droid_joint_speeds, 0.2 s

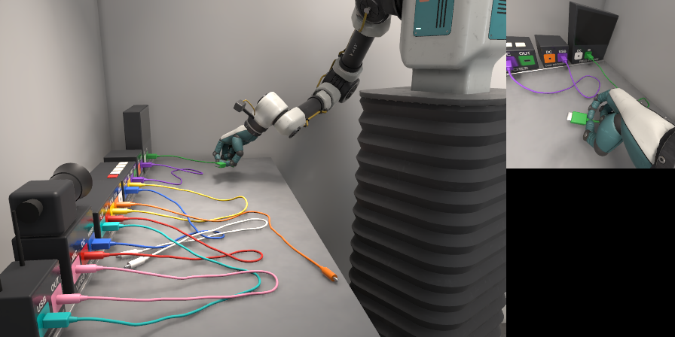R joints -32 41 114 -9 -68 119, 309 -469 820, 37 5 -93, 15 -99 0, 0, tips 17 37 106, 22 52 108, 6 45 62, -10 43 56, -22 42 51. Torso joints 384. Base. Camera 929 509 1132, -57 -78 -26, -80 60 0

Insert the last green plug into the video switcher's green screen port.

[0.01, -0.01, 0.00, 0.00, 0.00, -0.01, 1.00, 0.000, 0.000, 0.000, 0.000, 0.000, 0.000, 0.000, 0.000, 0.000, 0.000, 0.000, 0.000, 0.000, 0.000, 0.000, 0.000, 0.009, 0.003, 0.00]
